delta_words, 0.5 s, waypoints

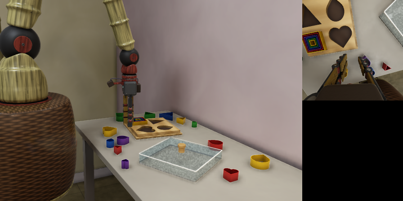R -90 363 1196, 0 100 1, 20 1 -98, 39. Base. Camera 446, 0 22 98, 100 -2 0

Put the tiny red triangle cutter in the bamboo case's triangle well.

R left 32 down 16 near 169 cw 8 B500500500
